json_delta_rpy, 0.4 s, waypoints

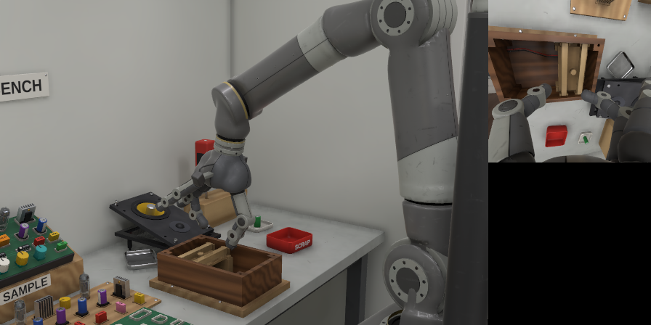R 538 -2 910, 20 3 -98, 97 12 20, 54, tips 0 -46 176, 30 125 157, 0 31 165, -30 119 162. Base. Camera -342 869 1341, 66 -72 -23, -74 -68 1

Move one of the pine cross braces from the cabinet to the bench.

{"arm": {"position": {"x": 0.3, "y": 0.0, "z": -9.2}, "rotation": {"roll": 0.0, "pitch": -0.1, "yaw": 0.0}, "grip": 0.19, "thumb": {"thumb_x": 0.0, "thumb_y": 13.9, "thumb_z": -17.8}, "index": {"index_x": 0.0, "index_y": -0.2, "index_z": 0.2}, "middle": {"middle_x": 0.0, "middle_y": -11.8, "middle_z": -4.1}, "ring": {"ring_x": 0.0, "ring_y": 4.9, "ring_z": -4.5}}}
